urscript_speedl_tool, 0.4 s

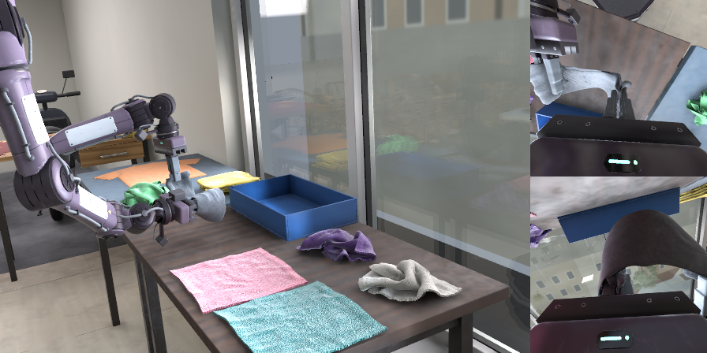R -190 406 1398, 78 0 63, -62 -16 77, 5. L -291 363 1501, 5 100 1, -63 2 78, 5. Base. Camera 544, -2 25 97, 100 8 0

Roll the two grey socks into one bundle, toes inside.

speedl(in_tool([0.011, 0.038, 0.002, 0.00, -0.02, -0.09]), a=5) # right
rq_move(255) # right
speedl(in_tool([-0.003, -0.021, -0.108, 0.09, -0.17, 0.01]), a=5) # left
rq_move(255) # left
set_base([0.000, 0.000, 0.000])
